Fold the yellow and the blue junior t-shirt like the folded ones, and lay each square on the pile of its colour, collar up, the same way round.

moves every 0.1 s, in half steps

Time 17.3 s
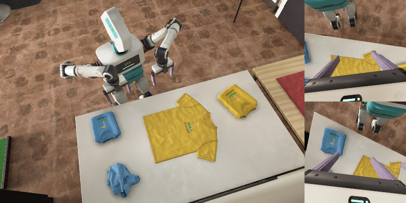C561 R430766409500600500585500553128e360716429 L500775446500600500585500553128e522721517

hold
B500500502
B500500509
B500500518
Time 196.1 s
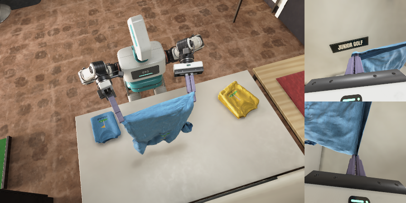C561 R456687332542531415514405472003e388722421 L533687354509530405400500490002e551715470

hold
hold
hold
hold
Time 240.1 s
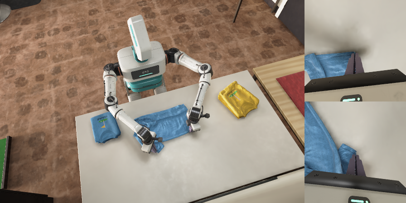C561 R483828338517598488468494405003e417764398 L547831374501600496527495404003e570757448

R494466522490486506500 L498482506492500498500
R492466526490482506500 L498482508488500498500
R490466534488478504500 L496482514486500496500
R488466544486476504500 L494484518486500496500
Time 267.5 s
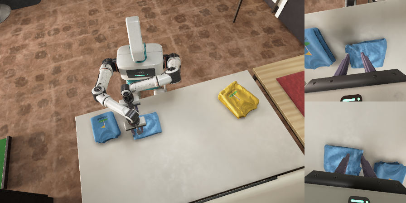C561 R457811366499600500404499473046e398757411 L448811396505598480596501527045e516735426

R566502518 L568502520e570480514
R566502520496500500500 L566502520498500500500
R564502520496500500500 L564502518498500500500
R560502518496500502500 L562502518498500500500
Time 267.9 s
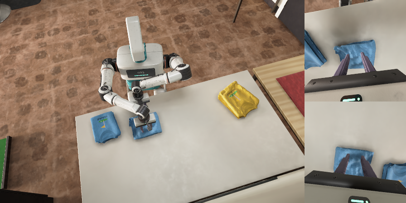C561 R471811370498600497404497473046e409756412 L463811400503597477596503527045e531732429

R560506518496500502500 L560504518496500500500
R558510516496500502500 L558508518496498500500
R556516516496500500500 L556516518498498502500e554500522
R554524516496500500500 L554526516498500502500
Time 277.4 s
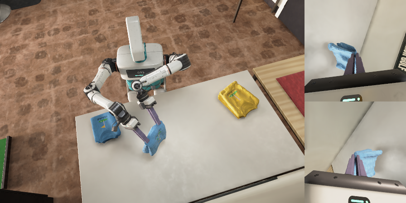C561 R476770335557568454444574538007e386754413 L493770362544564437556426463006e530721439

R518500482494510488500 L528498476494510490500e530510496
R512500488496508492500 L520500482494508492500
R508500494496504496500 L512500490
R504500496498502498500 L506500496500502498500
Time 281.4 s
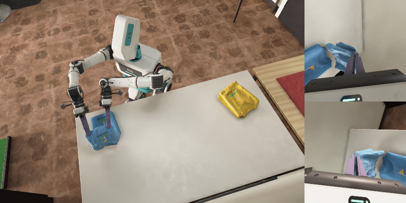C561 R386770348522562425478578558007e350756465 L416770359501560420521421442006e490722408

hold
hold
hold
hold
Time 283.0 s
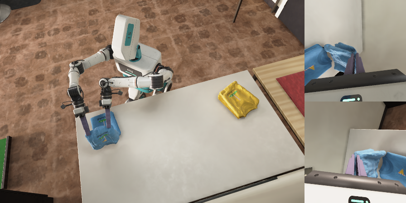C561 R386770348522562425478578558007e350756465 L416770359501560420521421442006e490722408

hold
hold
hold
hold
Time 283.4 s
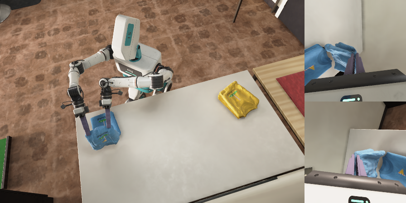C561 R386770348522562425478578558007e350756465 L416770359501560420521421442006e490722408

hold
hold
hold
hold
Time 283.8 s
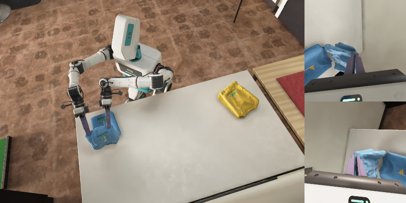C561 R386770348522562425478578558007e350756465 L416770359501560420521421442006e490722408

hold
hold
R502500496 L504502496
R506500490498500500500 L508504490
R512504484 L512508484498500502500
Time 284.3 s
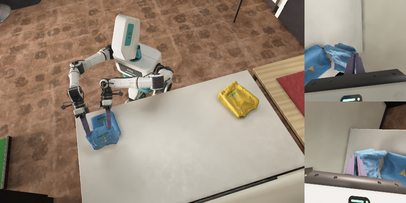C561 R387770346522561424478579557007e351756465 L417770357500559420522421442006e491723407

R514510480 L514512480
R516516480 L514516480500500500500
R512520484 L512520484
R506524494 L506522492
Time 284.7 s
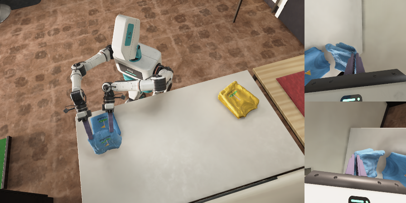C561 R390774342522561424478579557007e354757461 L420774354500559419522421442006e494724405

R500528502502500500500 L500526502502500500500
R494528508 L496530510
R494528514502500500500 L494530514502500500500
R490526524 L490524524502500500500
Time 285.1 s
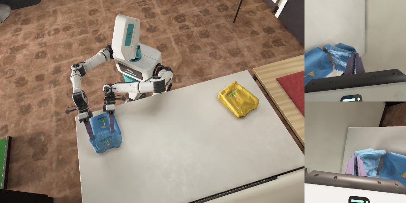C561 R389780345522562425478578558007e351760463 L419780356500560420522422441006e492726403

R486522534502500500500 L486520534e484496508
R484518542 L484518542502500502500e480494510
R482516546504500500500 L484518546e478496510
R482518544 L484518544502500500500e476498508
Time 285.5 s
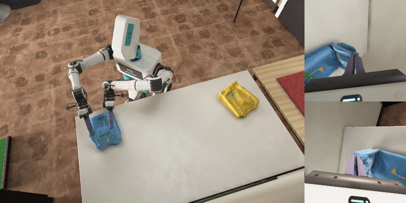C561 R386784354522564426478577560007e344762470 L415785365500561421523423441006e488725405

R484520542502500502500 L484520540504500500500e476500508
R486522538502500502500 L484522538
R486524536504500500500 L484524538504502500500
R486526536506500500500 L486524536
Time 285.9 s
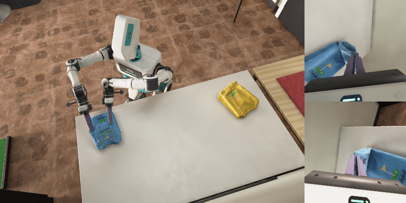C561 R382789363521565427477576561007e338764477 L412790374499563422523425438006e483726407

R486528536 L486526534504500502500
R486526534504500502500 L486526534
R486526534504500502500 L486528534504500502500
R486528534504500502500 L488528534
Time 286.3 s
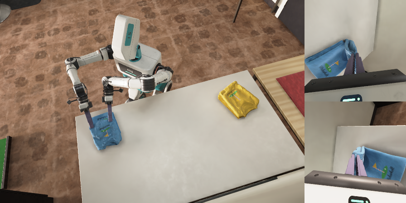C561 R380795371520567429476574563007e333766483 L409796381498565424524426437006e478727408

R486528532504500500500 L488528534504500500500
R488528532504500500500 L486528534504500500500
R488530532504500502500 L486530532504500502500
R488532532506500502500 L488530532504500502500e476506508
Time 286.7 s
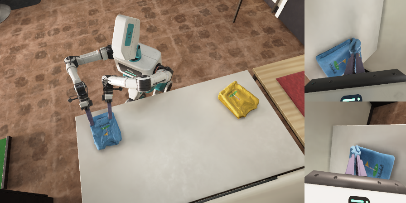C561 R377802378520569430475572565007e330769489 L406802389498567426525428435006e472730409

R488532532 L488530532504500502500e476506510
R488530532504500502500 L488530530504500502500
R486530530504500502500 L488532530504500500500
R488530528506500500500 L488530530504502500500
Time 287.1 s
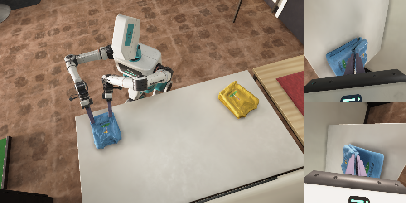C561 R374809385519571433475570567007e327771495 L404809396497569427525430433006e466732411

R488530528 L488528530504502502500
R490528528504500502500 L488528528504500502500
R490526528504500502500 L488526526504500502500
R490526526504500502500 L490524524504500502500
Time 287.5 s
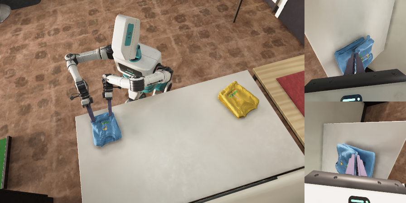C561 R372815391518573435474568569007e326773501 L401815402496571429526432431006e461735412

R490524522504500502500 L492524524504500502500
R492520520 L492520520504500500500
R494516518504500500500e496498516 L494516516
R496512512e498496508 L496512512502500500500
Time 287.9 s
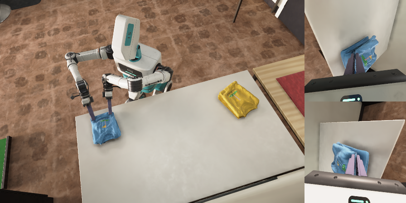C561 R370819395518575436474566570007e325774505 L400819406496572431526434430006e458737414

R498508506 L498508506502500502500
L498504502
hold
hold
R496500506 L496500506
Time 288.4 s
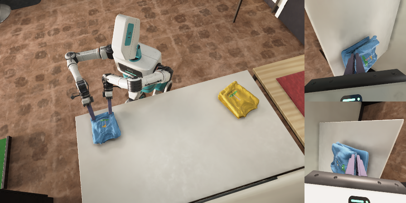C561 R370819395518575436474566570007e324774505 L399820407496572431527434430006e457738414

R492500512 L492500512
R492500516 L492500516
R494502516 L494500514
R494502512 L496502512
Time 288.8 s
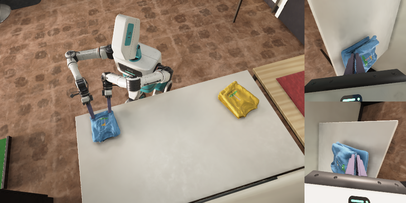C561 R369819399518575436474566570007e324775509 L398819410496572431527434430006e455738415

R496502508 L496502510
hold
R500502502
L500502500
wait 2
R498502502500500502511 L500500500500500500512
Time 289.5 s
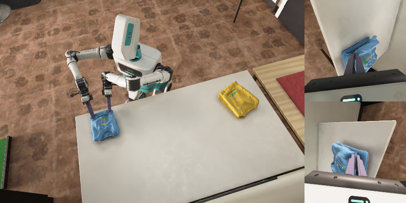C561 R368819400518575436474566570007e324775510 L398820411496572431527434430006e454738416

L500500502
hold
R500500500502500500516 L498502502502500500522
R498496502 L498500504
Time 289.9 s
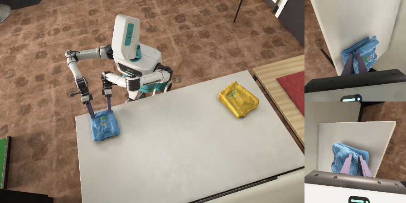C561 R368819400517575436473566571028e324775510 L398819411496572431527434430026e454738416

R496498508500500500504 L496500508502500500506
R494494514502500500500 L494498516502500500500
R492492520 L492494522504502502500
R490488526506500502500 L488490526506502502500
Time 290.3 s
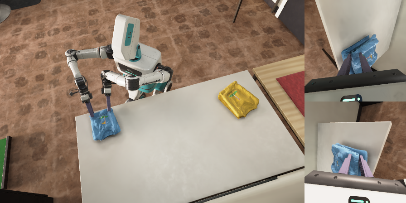C561 R367819403517576437473565571032e323774513 L396819414495573432527436428032e454738417

R488486530508500504504 L488486528508500502504
R490480530510498504500 L488480530510500504500
R490476528512498504509 L488476528512500506509
R492478516508500504500 L494480518
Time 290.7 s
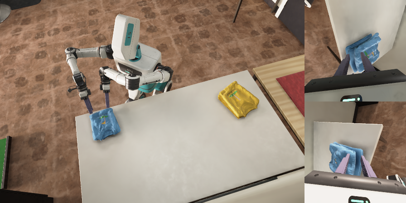C561 R365814410515581443471559576045e323772515 L394814421493578438529442424045e454737418

R496486506506500502500 L498486506504500502500
R500484502506500502500 L498484502506500502500
R500476502508500504500 L498476502508500502500
R500466502508500504500 L500466502508500504500
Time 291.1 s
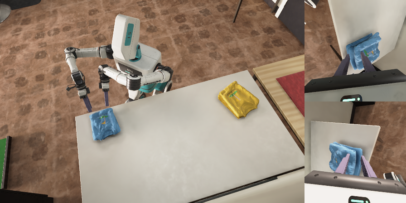C561 R364810411514584447470554579045e324769513 L393810422492581442529446421045e456736417

R500460500510500504500 L500460502510500504500
R500456498510500504500e510466472 L500456498510500504500
R502454496510500504500 L502452494508500504500
R504448490508500502500 L504448490508500504500
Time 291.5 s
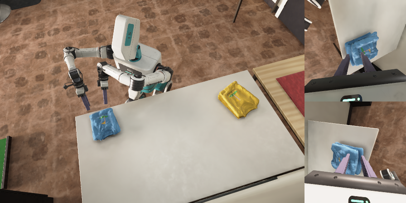C561 R364800410511588454468547582045e326762507 L393800422489584447531453418045e462733414

R506446482508500502500 L506446482508500504500
R508448478508500502500 L508448476508500504500
R510452478506500502500 L510454478506500502500
R508466482504500502500 L508468484504500502500
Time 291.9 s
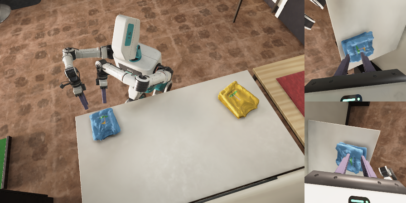C561 R366789406510591459468542585045e330755497 L395789417487587453532459415045e468731410

R504480488 L504480490
L502490494
R500498500
R500500500
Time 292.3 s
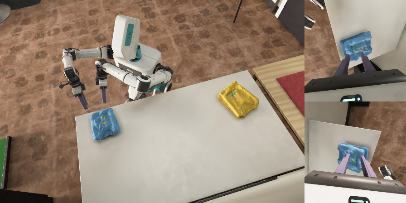C561 R366786405510591460468541585045e331754495 L396786416486587453532459414045e470730409

hold
hold
hold
R502504496504500500500 L500504494502500500500
R506510490506500500500 L500510486506500502500
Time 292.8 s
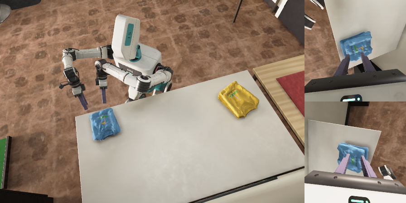C561 R367787404510592461468540586045e332753494 L396787415486588454532460414045e470731409

R514520478512498500500 L502520474510498504500
R520528470516498502503 L504528466514498504503
R524534464520498502500 L504534458518500504500
R524538462522498500500 L504538454520500506500e534534460
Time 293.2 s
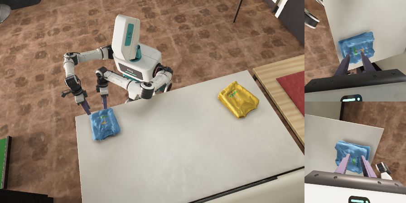C561 R371793397510596474466528590045e337753483 L396793407484592465534472410048e475737402

R522538464522498500500 L504538456522498506500
R520538468522498502504 L504538462522498506500
R516538472522498502500 L504538470520498506500
R514538476522498502500 L504538474520498506500
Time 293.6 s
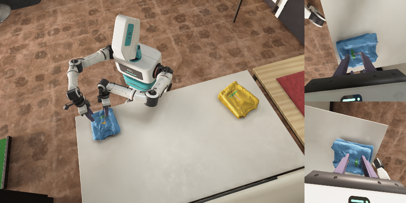C561 R375802390510599492464511593049e349754468 L397802399480596480536488408048e482745394

R508538482522498500500 L502536480520500506500
R506536486520498500500 L502536486520500506503
R504538490510498502500 L502536492
R502536492 L504536494
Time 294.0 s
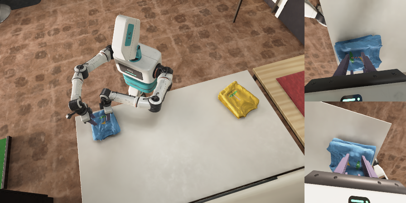C561 R377810387510599504463500593049e359757458 L398810396477597491537500407051e486753389

R498536496500500500500 L504536498500500500500
R496536494 L504536498e504508496
R496532494 L504532498e506508496
R496526498 L504526500e504510496
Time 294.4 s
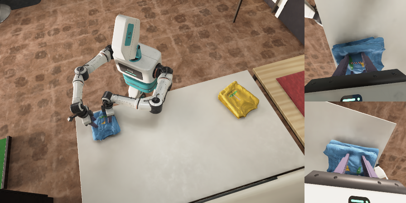C561 R376818386510599504463500593049e359761457 L399817396477597491537500407051e488756388

R498518498 L504520500500500500497
R498512498 L502512500
hold
L500502500500500500496
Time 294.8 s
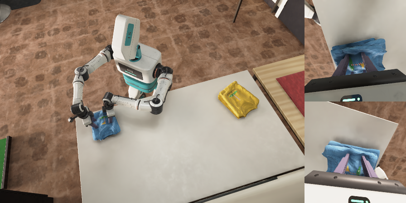C561 R376820386510599504463500593049e358762457 L399820396477597491537500407047e488757387

L500500500500500500509
hold
hold
hold
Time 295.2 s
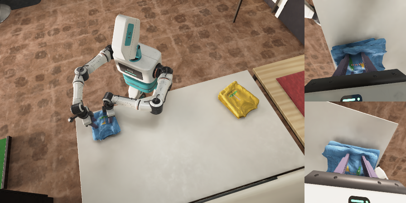C561 R376820386510599504463500593049e358762457 L399819396477597491537500407050e488757387

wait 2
L500502500
R500502500
R500504500
L500502500
R498504500 L500504500
R500504500
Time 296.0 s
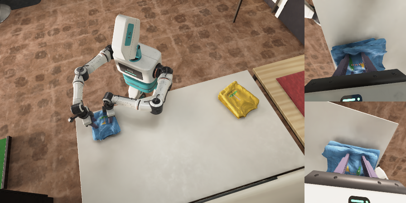C561 R376820386510599504463500593049e358763457 L399820396477597491537500407050e488758387

hold
hold
R500504500
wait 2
R498498500 L500498498
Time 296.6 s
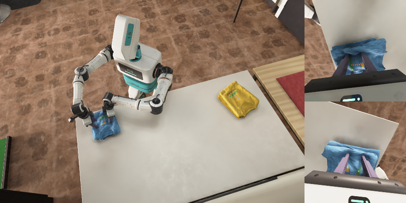C561 R376820386510599504463500593049e358763457 L399820396477597491537500407050e488758387

R498492500 L500492498
R500480498 L500480500
R502470498 L500468500
R502460500 L498460500
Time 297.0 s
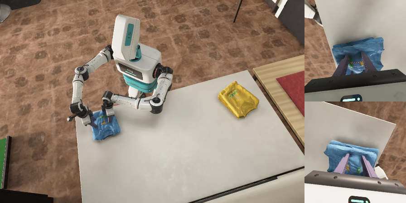C561 R376815386510599504463500593049e359761457 L399815395477597491537500407050e488756388

R500456500498500500503 L498458502500500500503
R500456502496500500500 L500456502496500498500
R498456504490502500508 L500456504492500496507
R494456508484502500500 L498456510486500496500
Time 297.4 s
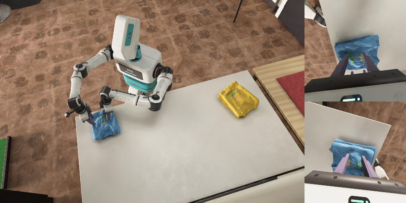C561 R375805387510599498464505593052e358756459 L399805396479597487537496407057e487751390

R490456516480502500512 L496458518482500496504
R488458526480502500500 L496458526480502494500e474454528
R484458532480502500505 L494458534480502494505e470452534
R480458536478502498500 L494458542480502494500e466456536
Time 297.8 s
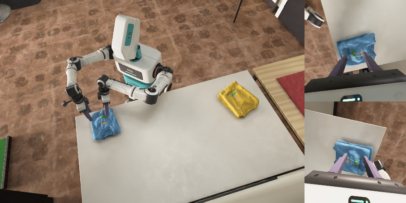C561 R372796393509598482465520592066e346752471 L398795403482594472535480409066e481742396

R478460540478502498503 L492460546482502494503e464458540
R478464542482502500500 L492464546484500494500
R480470538486502500500 L494470540486500496500
R486478526490500498500 L494478528490502498500
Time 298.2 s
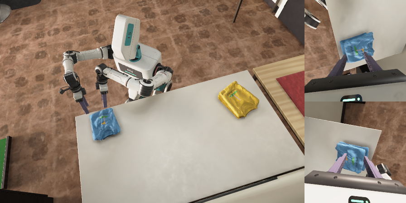C561 R368788401509594468467533588069e336752486 L396788412485591461534468412069e474733404

R492488518494500498500 L496488518494500498500
R496496508 L498496508
L500498502
hold
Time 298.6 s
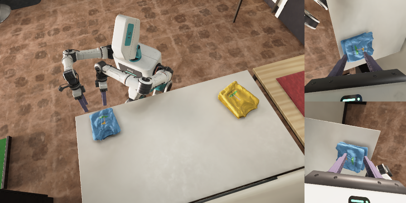C561 R367787403509594466467535588069e334752490 L396787414486590460534466412069e472732407

hold
R506504496504500500500
R512510492506500500491
R524520484510500502500
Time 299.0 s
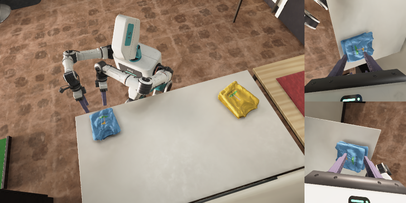C561 R369789401509595470467532589069e335752488 L396787414486590460534466412069e472732407

R532530480516498502481
R538538476520498500500
R540540474520498500486
R538542476520498500500
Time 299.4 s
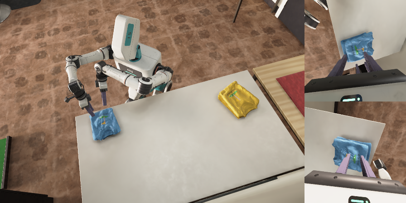C561 R377797396510598484465518592041e343752475 L396787414486590460534466412069e472732407

R532542480522498500490
R526542484522498500500
R520542488520496502496
R514542492516498502500
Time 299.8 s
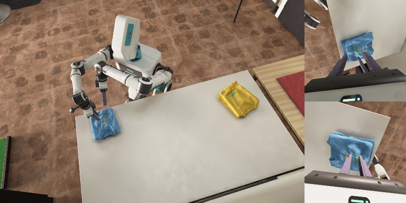C561 R383806393509600501463502593027e353755463 L396787414486590460534466412069e472732407

R510542494510500500500
R506542498
R506540498
R504538498
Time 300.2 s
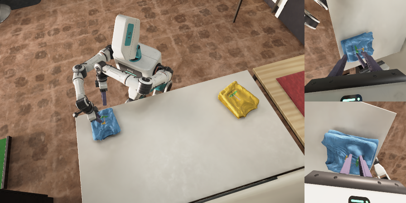C561 R384816392510599504463500593027e355759460 L396787414486590460534466412069e472732407

R502532500
R500522500
R500512500
R500506500
